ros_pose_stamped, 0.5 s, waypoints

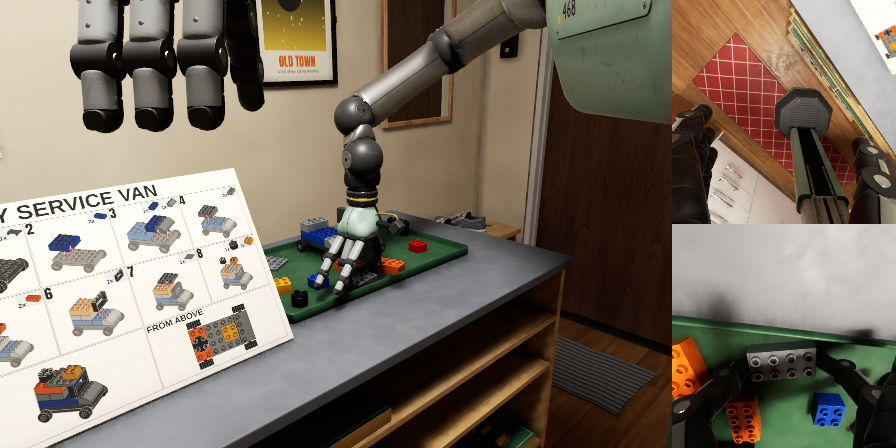R 389 -367 29, 3 3 -100, 55 83 4, 62, tips 0 -42 145, 23 103 129, 0 38 147, -23 102 129. L 438 208 395, 0 0 -100, 0 -100 0, 126, tips 0 76 145, 23 -74 147, 0 -74 147, -23 -74 147. Base. Camera 339 474 397, 11 -95 -29, -99 -10 -4
right_pose: {position: {x: 0.3890, y: -0.3669, z: 0.0289}, orientation: {x: 0.288, y: 0.957, z: 0.017, w: 0.008}}
right_gripper: {position: 0.0618}
right_thumb: {thumb_x: 0.0000, thumb_y: -0.0419, thumb_z: 0.1448}
right_index: {index_x: 0.0230, index_y: 0.1025, index_z: 0.1293}
right_middle: {middle_x: 0.0000, middle_y: 0.0376, middle_z: 0.1467}
right_ring: {ring_x: -0.0230, ring_y: 0.1024, ring_z: 0.1291}
left_pose: {position: {x: 0.4379, y: 0.2081, z: 0.3953}, orientation: {x: -1.000, y: 0.000, z: 0.000, w: 0.002}}
left_gripper: {position: 0.1261}
left_thumb: {thumb_x: 0.0000, thumb_y: 0.0758, thumb_z: 0.1449}
left_index: {index_x: 0.0230, index_y: -0.0741, index_z: 0.1465}
left_middle: {middle_x: 0.0000, middle_y: -0.0741, middle_z: 0.1465}
left_ring: {ring_x: -0.0230, ring_y: -0.0741, ring_z: 0.1465}
base: {forward: 0.0000, left: 0.0000, turn_left: 0.000}

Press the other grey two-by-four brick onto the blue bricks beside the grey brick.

right_pose: {position: {x: 0.3896, y: -0.3673, z: 0.0526}, orientation: {x: 0.288, y: 0.957, z: 0.020, w: 0.004}}
right_gripper: {position: 0.0422}
right_thumb: {thumb_x: 0.0000, thumb_y: -0.0134, thumb_z: 0.1380}
right_index: {index_x: 0.0230, index_y: 0.0962, index_z: 0.1346}
right_middle: {middle_x: 0.0000, middle_y: -0.0037, middle_z: 0.1323}
right_ring: {ring_x: -0.0230, ring_y: 0.0969, ring_z: 0.1337}
left_pose: {position: {x: 0.4379, y: 0.2081, z: 0.3953}, orientation: {x: -1.000, y: 0.000, z: 0.000, w: 0.003}}
base: {forward: 0.0001, left: 0.0001, turn_left: 0.000}
